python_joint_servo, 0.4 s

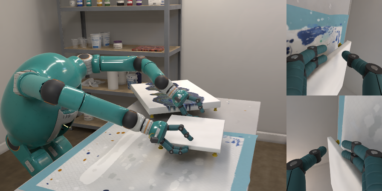R joints 116 61 -107 79 7 -28 -70, 814 -217 890, 93 15 -35, -34 -5 -94, 30, tips 0 -24 145, 12 23 147, -12 23 146. L joints 109 51 -80 80 41 -52 -105, 783 121 887, 81 -6 -58, 58 4 81, 29, tips 0 24 146, 12 -23 147, -12 -22 147. Torso joints 368. Camera 1076 -1248 1404, -37 88 -29, 92 38 -2
right.servo_j([2.029, 1.059, -1.868, 1.379, 0.127, -0.482, -1.218])
right.gripper.move(0.030)
right.move_thumb(0.000, -0.024, 0.145)
right.move_index(0.012, 0.023, 0.147)
right.move_middle(-0.012, 0.023, 0.146)
left.servo_j([1.903, 0.888, -1.401, 1.394, 0.715, -0.907, -1.831])
left.gripper.move(0.029)
left.move_thumb(0.000, 0.024, 0.146)
left.move_index(0.012, -0.023, 0.147)
left.move_middle(-0.012, -0.022, 0.147)
torso.move(0.368)

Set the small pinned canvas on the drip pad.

right.servo_j([1.962, 1.355, -1.818, 1.708, -0.019, -0.519, -1.176])
right.gripper.move(0.029)
right.move_index(0.012, 0.023, 0.146)
right.move_middle(-0.012, 0.020, 0.146)
left.servo_j([1.911, 0.829, -1.385, 1.659, 0.603, -1.157, -1.612])
left.move_middle(-0.012, -0.020, 0.147)
